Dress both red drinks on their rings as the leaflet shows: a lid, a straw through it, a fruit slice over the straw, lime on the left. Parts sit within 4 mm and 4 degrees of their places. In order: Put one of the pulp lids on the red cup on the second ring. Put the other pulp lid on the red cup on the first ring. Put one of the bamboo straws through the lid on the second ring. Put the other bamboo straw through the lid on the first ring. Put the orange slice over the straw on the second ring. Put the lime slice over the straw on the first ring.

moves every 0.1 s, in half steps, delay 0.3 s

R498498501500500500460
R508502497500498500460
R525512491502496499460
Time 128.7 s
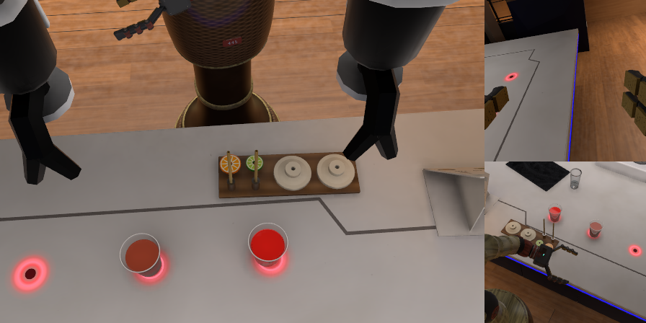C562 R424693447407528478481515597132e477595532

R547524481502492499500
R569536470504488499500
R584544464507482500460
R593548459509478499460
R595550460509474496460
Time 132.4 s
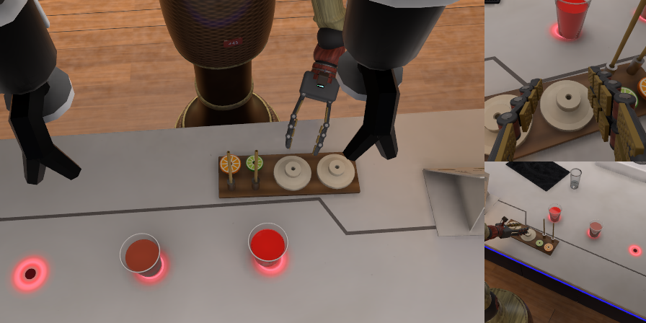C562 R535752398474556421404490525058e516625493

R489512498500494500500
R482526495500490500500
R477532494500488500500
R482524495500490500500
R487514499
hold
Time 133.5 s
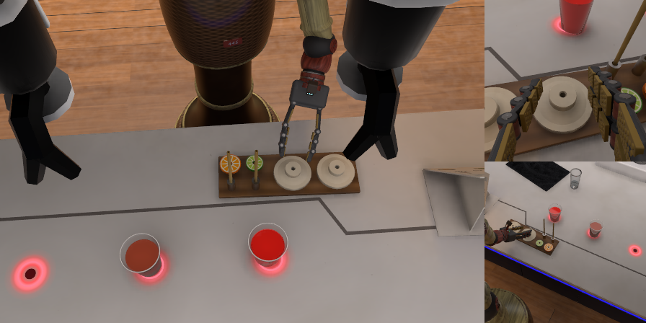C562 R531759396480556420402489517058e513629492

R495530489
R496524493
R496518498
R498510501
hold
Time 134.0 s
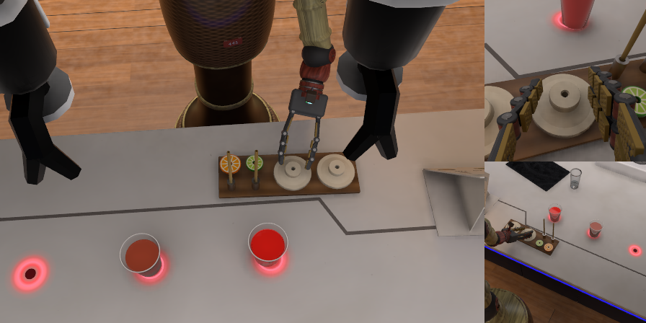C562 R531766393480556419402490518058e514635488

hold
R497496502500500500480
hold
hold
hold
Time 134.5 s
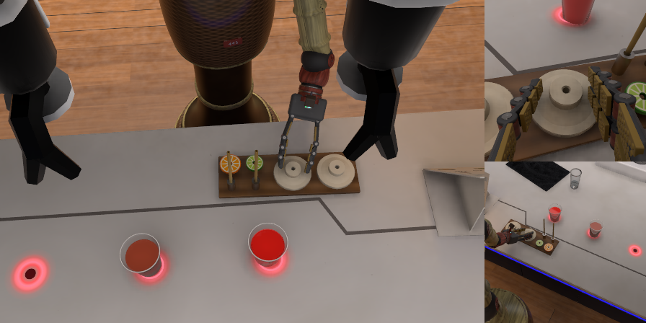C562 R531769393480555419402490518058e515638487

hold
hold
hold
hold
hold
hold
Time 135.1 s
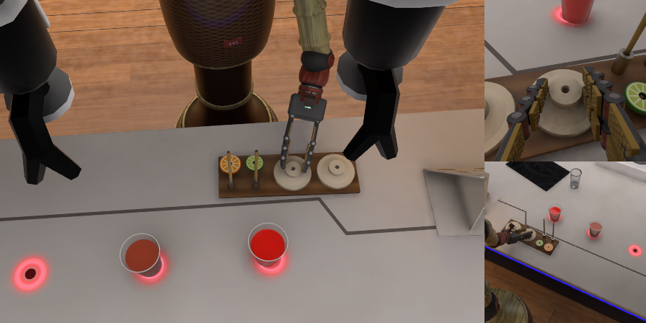C562 R531769393480555419402490518042e515638487

R497478499
R497456495
R494432480500504500500
R489420462500506500500
R483416437500508500500
R476422423500510500500
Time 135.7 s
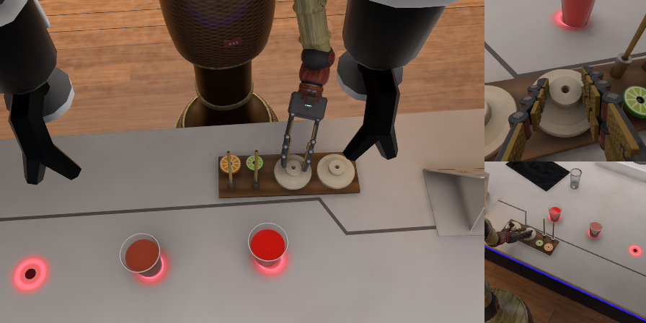C562 R531765392480555419402490517041e514635488

R469430413500512500500
R462438412500512500500
R452444415500512500500
R442450418498512501500
R433456419497514499500
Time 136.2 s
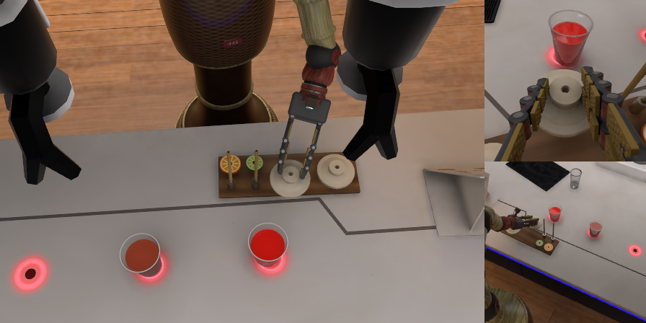C562 R526745373473556422404490526041e509623482

R425462422499514498500
R417470427500514500500
R410476435498514501500
R404484443498516501500
R401486450497516499500
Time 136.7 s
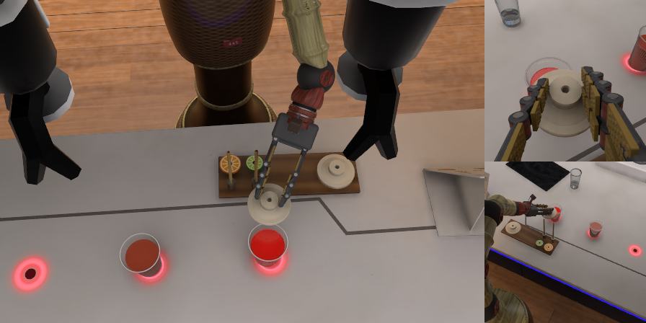C562 R510734352464556425407490537041e503621471

R396492458500514500500
R392498463500514500500
R390500467500514500500
R389506472498514501500
R389508477498512501500
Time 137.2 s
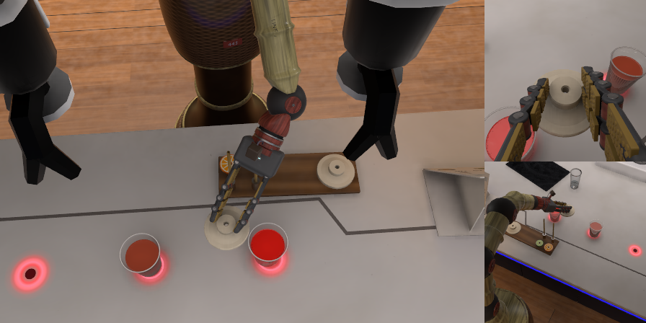C562 R485732338455556431413490548041e495624462

R389510479498512501500
R393510482500510500500
R396512484500508500500
R411512484498506501500
R426510486498506501500
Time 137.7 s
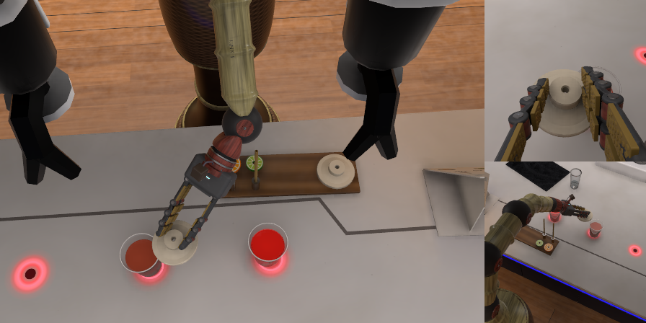C562 R457735330447556436419490558041e483628455

R450506489
R470502494
R487498499
R498496504
hold
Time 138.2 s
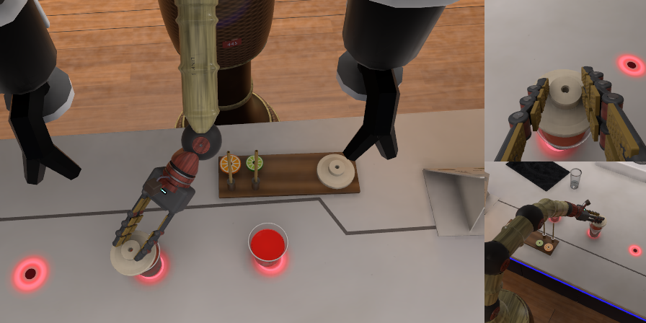C562 R437738326444556439422490562041e476633451

hold
hold
hold
R502496503
R505494504
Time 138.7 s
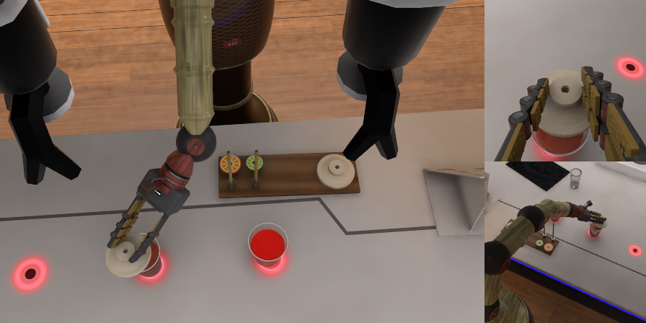C562 R436738326444556439422490562041e475633451

hold
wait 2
R510506512
R519516521497500499500
R522522524
R518522520
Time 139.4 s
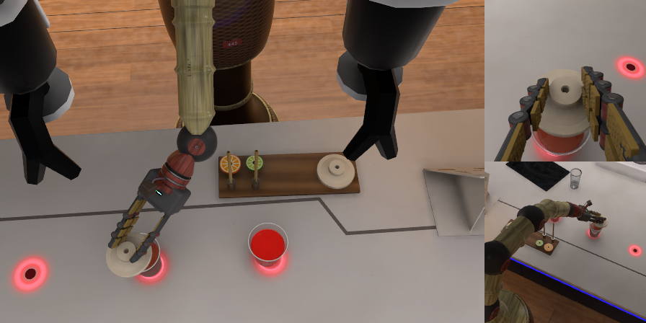C562 R437738326444556439422490562041e476633451

R510520512
R504518507
R501512502
R499510503
R501504504
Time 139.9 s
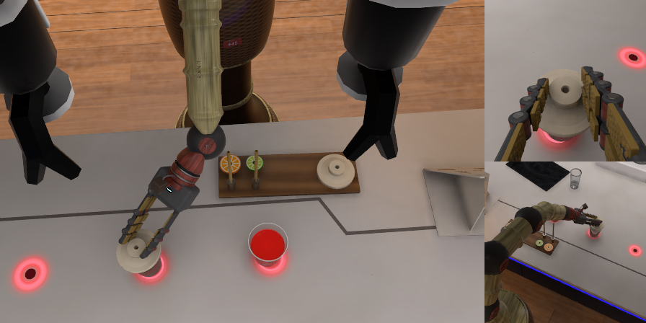C562 R441744330444555438422491562041e478636452

hold
hold
hold
R502496503500500500517
hold
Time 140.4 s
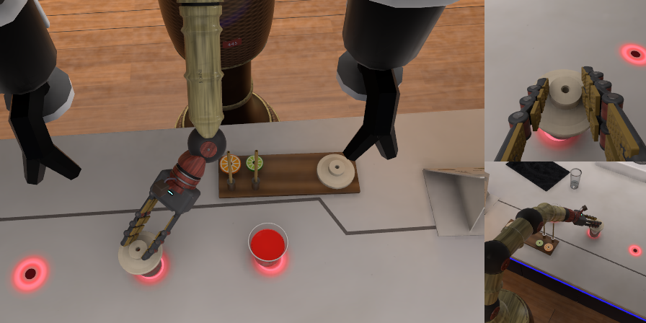C562 R441747330444555438422491562041e478638451

hold
hold
hold
R499494503
hold
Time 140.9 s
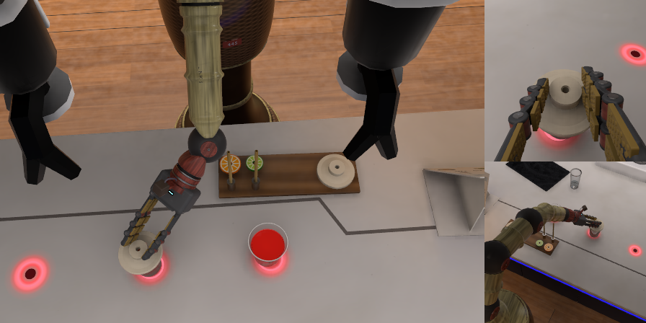C562 R441747330444555438422490562043e478638451

hold
hold
hold
R507480510
R518462520
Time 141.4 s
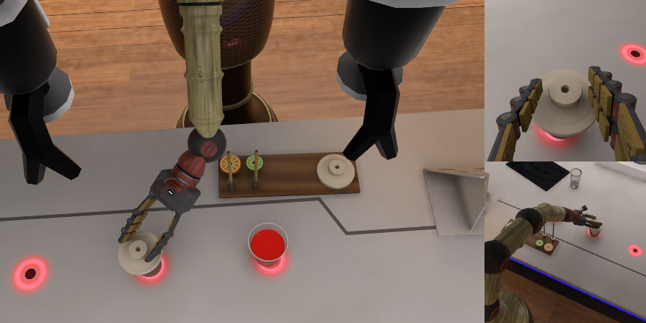C562 R441747330444555438422491562058e478638451

R539442527499498498500
R562440536500496500500
R583444536500492500500
R598456534501490502500
R606466531500490500500
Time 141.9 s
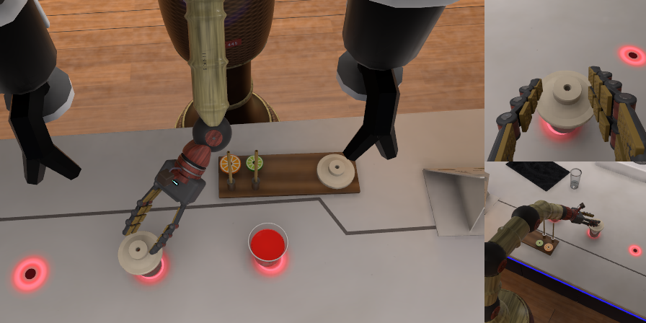C562 R448738334445555437421491561058e481629457

R608476530500488500500
R607482533502486499500
R608486535503486501500
R608490537500486500500
R608496537500484500500
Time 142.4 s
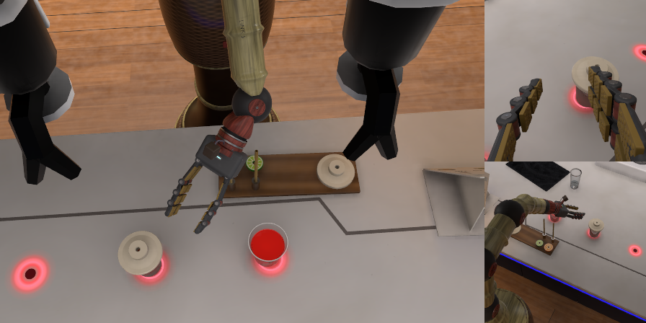C562 R474730342452555431415491552058e491620465

R607502540502484499500
R605504541502484499500
R603510545500482500500
R600514547500482500500
R596520549500482500500
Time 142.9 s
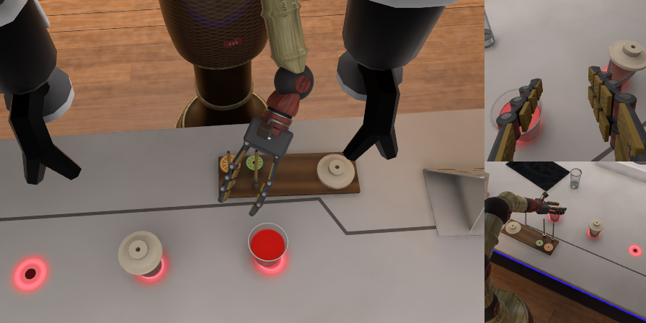C562 R502729351461555426409491541058e501617472

R594524553502484499500
R590532558502484499500
R587534560500484500500
R582538564500484500500
R577542567502484499500
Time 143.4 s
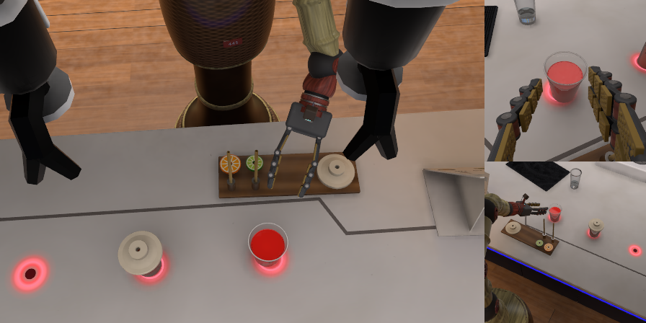C562 R528735364472555421404490527058e511618479

R572546570502484499500
R565550575502486499500
R561550575500488500500
R557550573500490500500
R549544564502492499500
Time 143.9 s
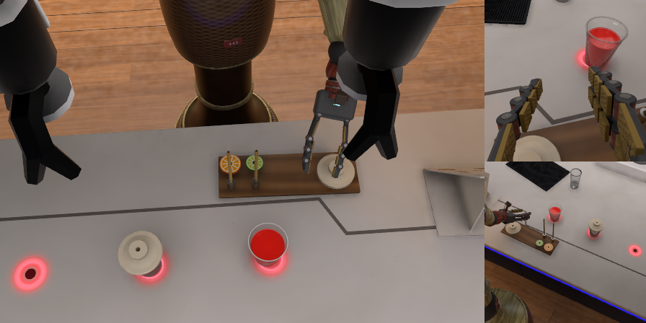C562 R548747381483555419402490514058e520624485

R538534554502494499500
R525522539
R515514526499496498500
R506506513
hold
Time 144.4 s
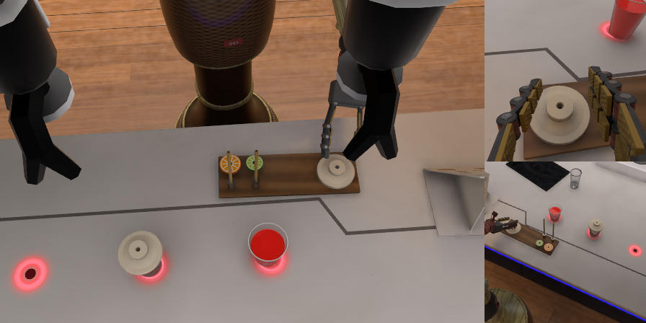C562 R560758396487555418401489508058e528630490

hold
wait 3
R494496502
R493496500
hold
hold
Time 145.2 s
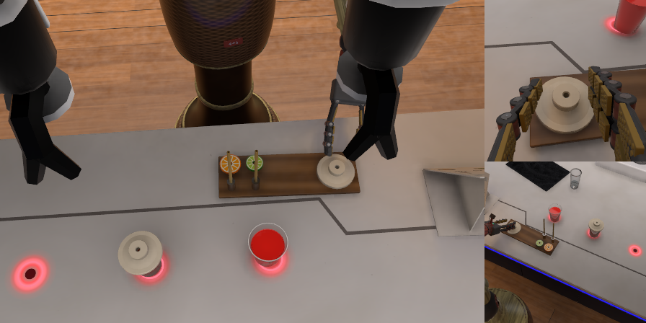C562 R561759397489555417401490507058e528631491

hold
R497510495
R496526486
R495534484503500501500
R496530486
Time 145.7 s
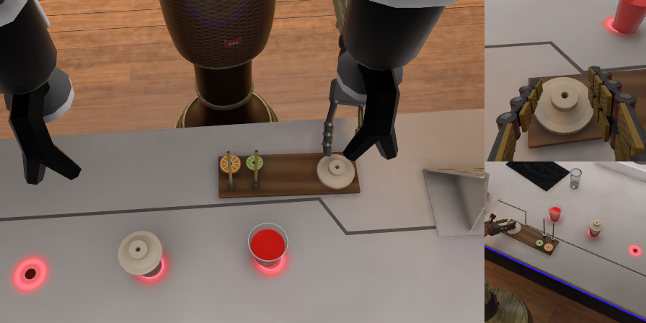C562 R561760397489555417401490507058e528631490

R496524493500500500500
R494520499
R497508502
hold
hold
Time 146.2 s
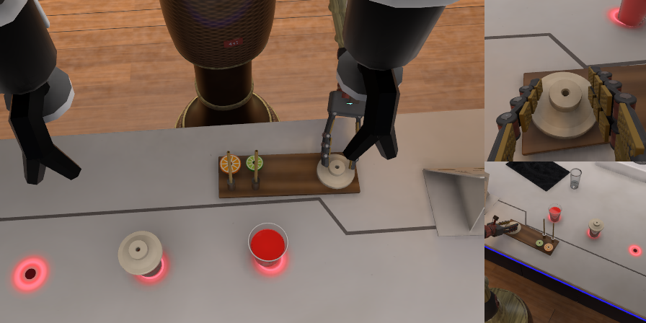C562 R560768393488556418401489507058e530638486

R498496501500500500480
hold
R498498501
hold
Re496508501
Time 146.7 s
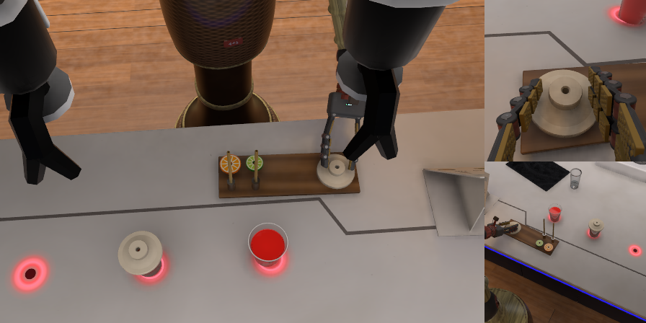C562 R560769394488556418401489507058e530639486

hold
hold
hold
R498496501500500500496
hold
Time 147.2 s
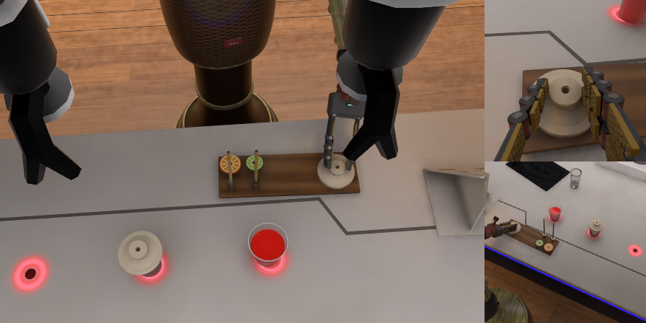C562 R560769394488556418401489507042e530639486

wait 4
R496478501
R493458497
R483434485499504498500
R470424469500506500500
R457422449500508500500
R446430435500510500500
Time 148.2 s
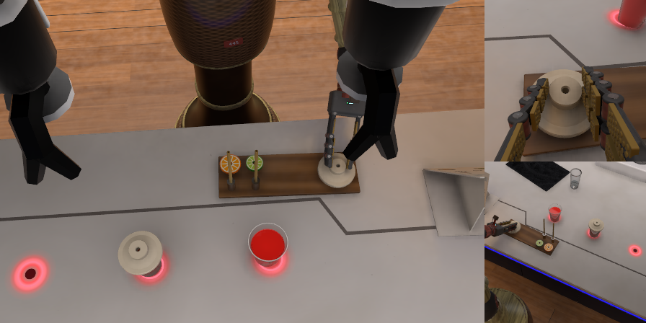C562 R560764393488556418401489507042e528634487

R441440424500512500500
R437448422500512500500
R435458423498512501500
R433462422498512501500
R432466420498514501500
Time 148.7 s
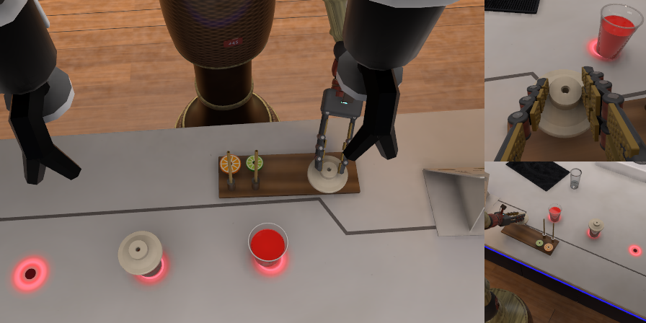C562 R548747378482556419402490515042e519623482

R432472418500514500500
R431480416500512500500
R431484416499510498500
R431488419497510499500
R434492424498510501500
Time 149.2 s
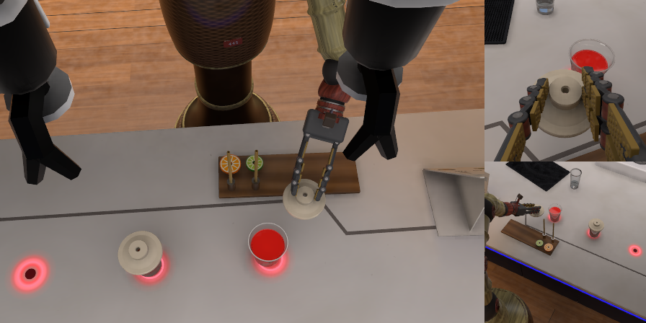C562 R531740356473556422404489526042e513623471

R443496434
R455496446500504500500
R466496462
R479496478499502498500
R489496490
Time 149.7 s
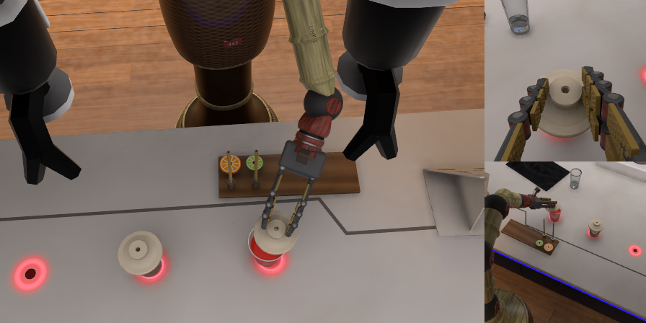C562 R515738336467556424406489533042e508628460

hold
hold
hold
hold
hold
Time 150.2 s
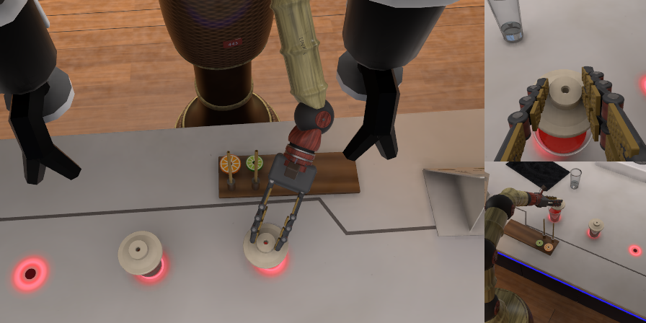C562 R512738331466556424407490534042e506629458

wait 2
R500508514
R503518527497500499500
R505524530
R504520521
R500518512
R497518507
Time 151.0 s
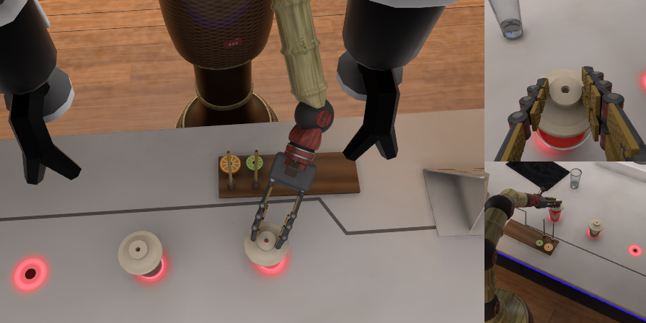C562 R513741335466555424407490534042e507631459

R498516504
R497512502
R497504502
hold
hold
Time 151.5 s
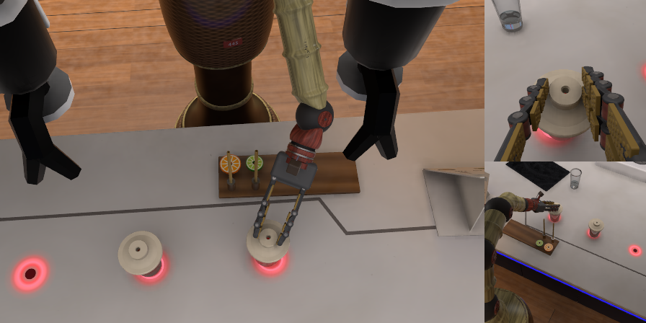C562 R513747337466555424407490535042e508634459

hold
R497498502500500500516
hold
R497496502
hold
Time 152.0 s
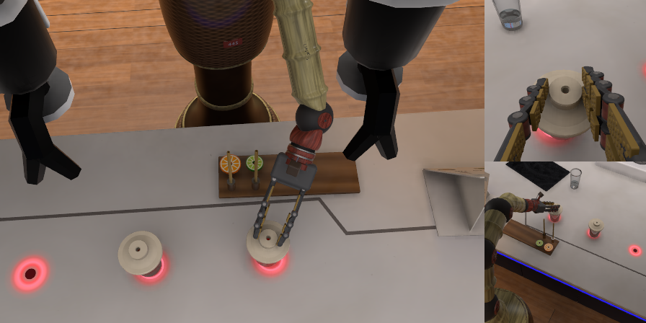C562 R513747337466555424407490534042e508634459

hold
hold
hold
hold
hold
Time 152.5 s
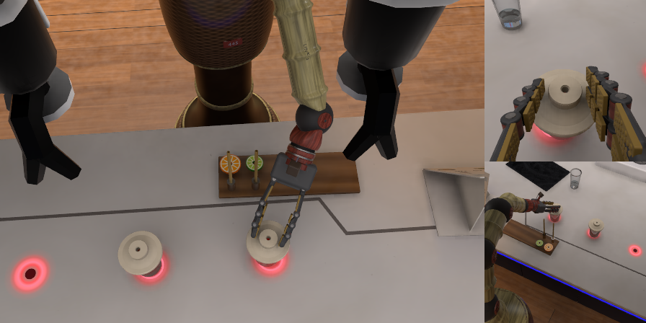C562 R513747337466555424407490534058e508634459

hold
R500480512
R505462523
R512440545499500498500
R516434566498500497472
R521434584498500497500
R522444596498500497500
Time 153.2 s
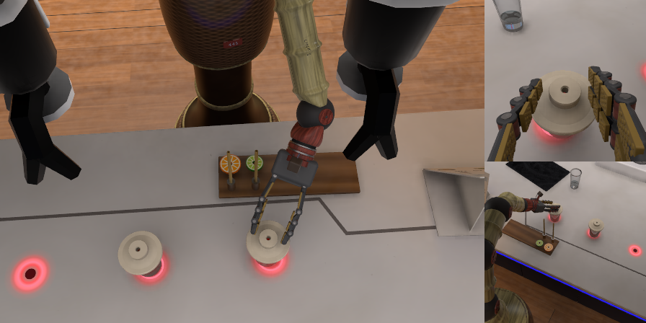C562 R514744338466555424407490534058e508631461

R520454601498500497500
R515462604497502495500
R508470607498502494500
R497478609498500494500
R478494602498500497500
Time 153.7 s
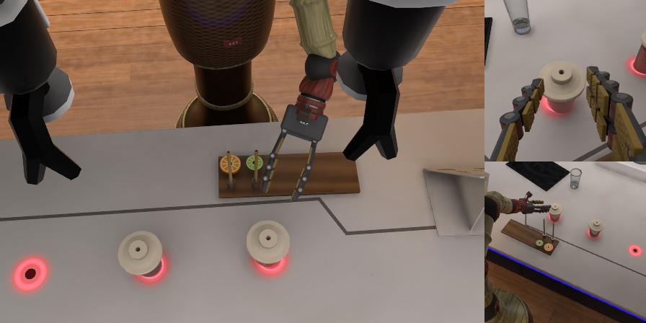C562 R520728362469554422406494534046e507612481

R461510590498500497500
R452526565
R448532541
R456530521500502500500
R469520511
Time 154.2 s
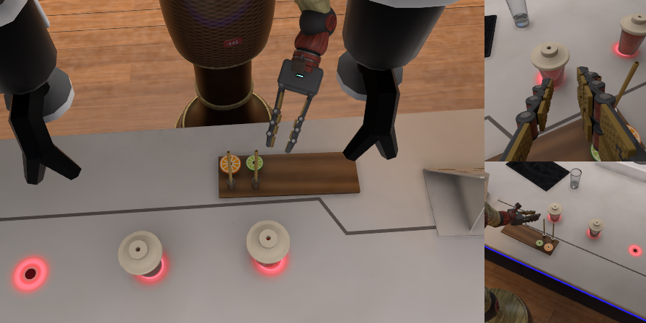C562 R517726388472553420406500533030e502606496

R483508506
hold
hold
hold
R492504488
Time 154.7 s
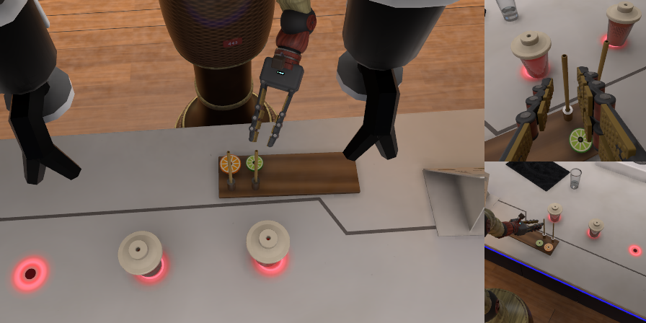C562 R509732392471553420406500534030e500608497

R487512473
R484516468
R486514471
R488510477
R488510482499498498500
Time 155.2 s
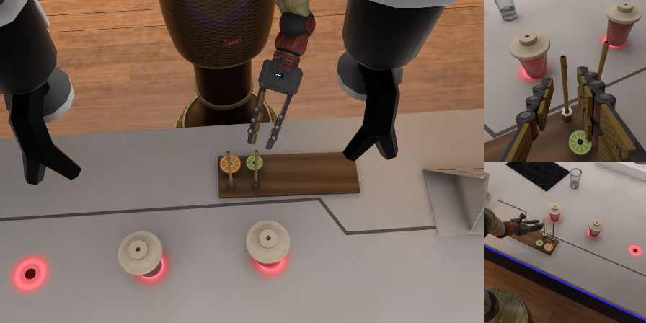C562 R508734388471553420406499534030e500610493

R489508483
R491508487
R495504492
R496500498
hold
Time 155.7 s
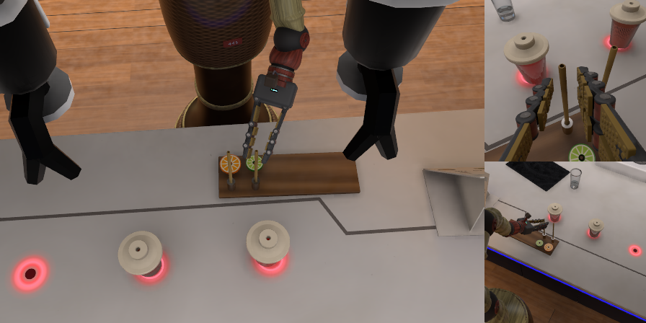C562 R506737382472553420406500534030e499613490

R497494502500500500470
R497496502
hold
hold
hold
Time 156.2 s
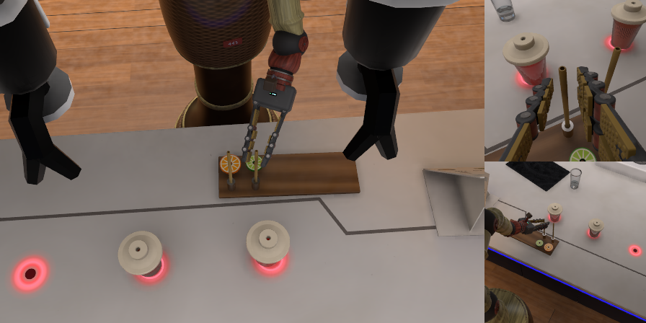C562 R505738381472553420406500533030e499614489

hold
hold
hold
hold
hold
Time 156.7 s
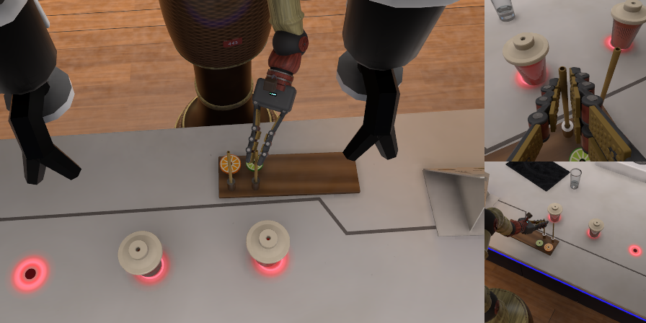C562 R505738381472553420406500533008e499614489

hold
hold
R497480502
R497462502
R497448502
R496444501
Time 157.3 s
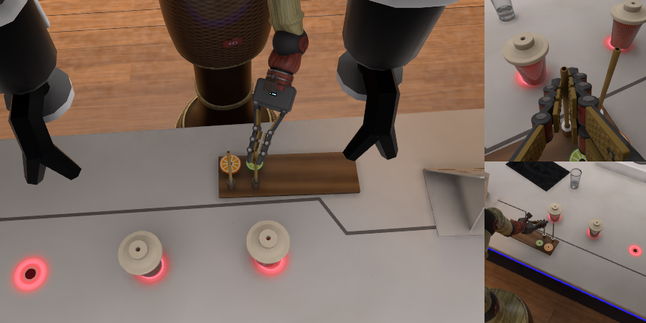C562 R505738381472553420406500533006e499613489

R492438495500502500500
R483434489500504500500
R465432475500506500500
R444432458500508500500
R428440444500510500500
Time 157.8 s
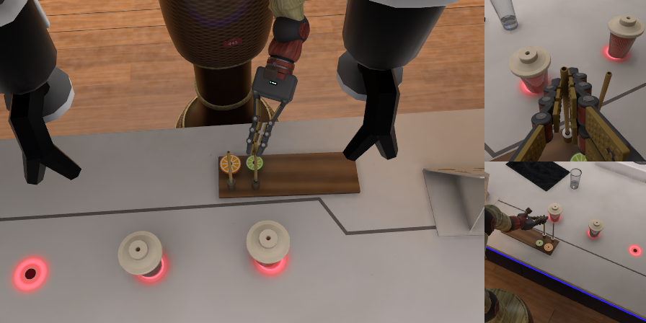C562 R505725381471553420406500534006e496604494

R419450438500512500500
R415462436500512500500
R415468436500514500500
R414472437498514501500
R413476435498514501500
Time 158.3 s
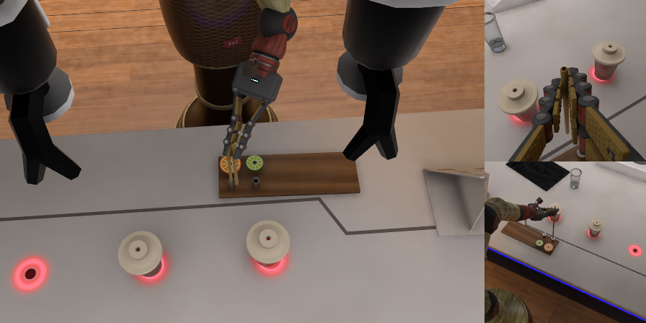C562 R491712370466553423409500540006e491599492

R413480435498514501500
R413482435498514501500
R413484435498514501500
R414486434499514498500
R417488435499512498500
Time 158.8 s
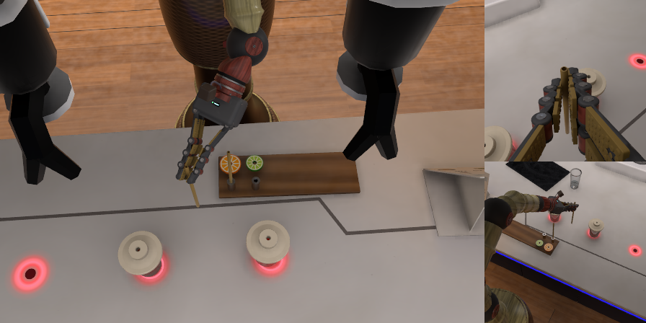C562 R467705350456553428415500552006e484600478

R419490438498510501500
R430492448498506501500
R444494458498504501500
R461494473498502501500
R476496485498502501500
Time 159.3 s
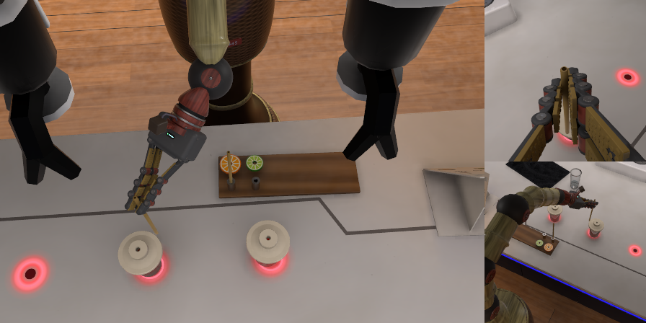C562 R445703333448554433421500561006e477606465

R491496494
hold
R502496503
hold
hold
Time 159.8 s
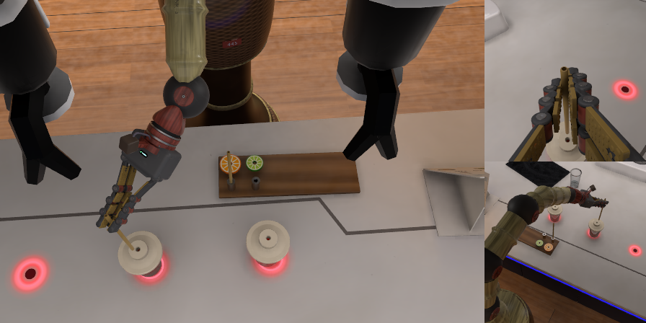C562 R437703327447553434422500562006e475608461

hold
R503496505
R505496504
hold
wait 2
R507508510
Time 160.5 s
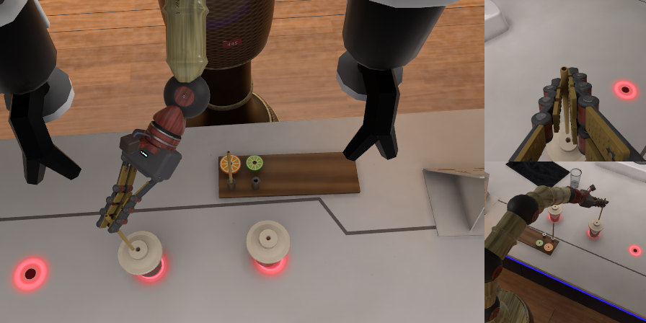C562 R438703327447553434422500562006e475608462

R510520515501500502500
R510526515499500503500
R507524510
R504524507
R502524503
